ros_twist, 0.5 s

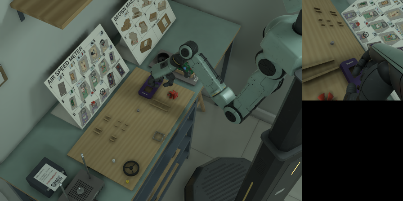R 496 219 842, 0 -1 -100, 43 90 -1, 9, tips 22 37 129, 23 76 131, 8 52 90, -13 48 80. Base. Camera -491 780 2288, 52 -27 -81, -47 -88 -1

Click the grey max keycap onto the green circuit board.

twist: {linear: {x: -0.055, y: 0.231, z: -0.009}, angular: {x: -0.01, y: 0.00, z: 1.07}}
gripper: {position: 0.009}
thumb: {thumb_x: 0.000, thumb_y: 0.000, thumb_z: 0.000}
index: {index_x: 0.000, index_y: 0.000, index_z: 0.000}
middle: {middle_x: 0.000, middle_y: 0.000, middle_z: 0.000}
ring: {ring_x: 0.000, ring_y: 0.000, ring_z: 0.000}
cmd_vel: {linear: {x: 0.000, y: 0.000}, angular: {z: 0.000}}
